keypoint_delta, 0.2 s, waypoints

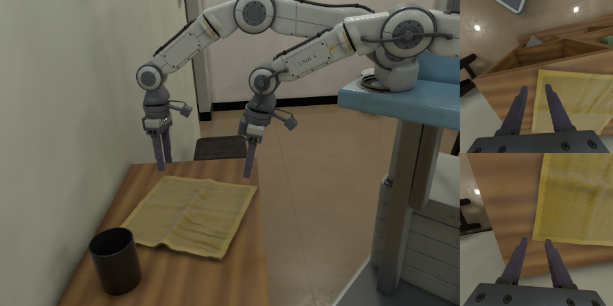R -217 479 888, -2 100 -5, -28 -5 -96, 36. L 12 476 821, -21 98 4, -15 0 -99, 36. Camera 1363, -3 46 89, 100 7 0

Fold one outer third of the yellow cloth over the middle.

R501518495503500499498500500 L494517485506502502512502501
